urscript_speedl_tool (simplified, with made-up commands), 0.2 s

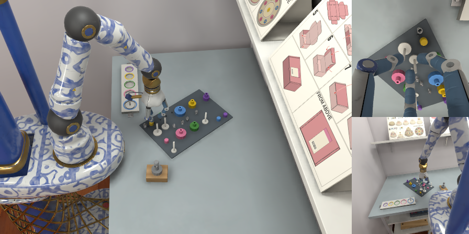R -85 1120 969, 0 100 0, 40 0 92, 26, tips 0 -21 146, 19 10 147, -18 10 147. Base. Camera 1220, 0 76 65, 100 0 0

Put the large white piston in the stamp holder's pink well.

speedl(in_tool([-0.048, -0.021, 0.045, 0.00, 0.00, 0.00]), a=5)
rq_move(207)
set_thumb([0.000, 0.000, 0.000])
set_index([0.000, 0.000, 0.000])
set_middle([0.000, 0.000, 0.000])
set_base([0.000, 0.000, 0.00])
